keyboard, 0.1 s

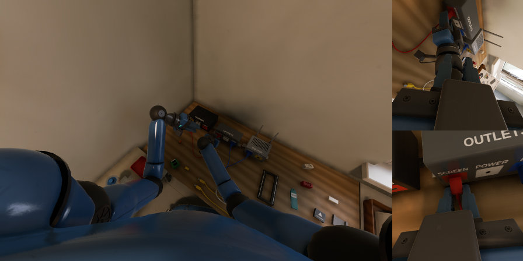R 139 755 485, 43 69 58, 81 0 -59, 19. L 1 571 433, 76 64 12, 63 -77 10, 23. Base. Camera 789, 0 81 59, 100 0 0

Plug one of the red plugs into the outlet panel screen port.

R> a4 s5 x19
